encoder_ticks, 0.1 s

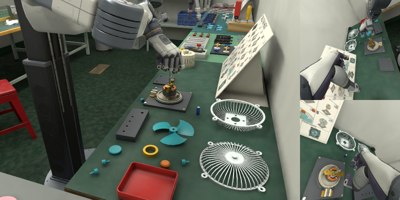R joints 77 20 -99 122 41 -106 121, 433 -31 124, 0 0 -100, 94 -35 0, 11, tips 18 28 107, 18 66 108, 6 43 74, -10 40 66, -21 39 60. L joints 40 62 -20 118 92 -84 -18, 460 260 272, 0 0 -100, -50 87 0, 65, tips 16 7 124, 15 -103 124, 6 -43 74, -10 -40 66, -22 -39 59. Torso joints 730. Base. Camera 628 -820 459, -28 83 -48, 95 32 0
2919,2275,923,3433,2515,844,3423,11,18,28,107,18,66,108,6,43,74,-10,40,66,-21,39,60,2502,2749,1815,3385,3092,1087,1843,65,16,7,124,15,-103,124,6,-43,74,-10,-40,66,-22,-39,59,730,0,0,2048

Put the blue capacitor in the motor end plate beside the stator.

2919,2275,923,3433,2515,844,3423,11,17,28,107,18,66,108,6,44,74,-10,40,66,-21,39,59,2502,2749,1816,3385,3092,1087,1843,71,15,12,123,15,-105,124,6,-43,74,-10,-40,66,-21,-39,59,730,0,0,2048
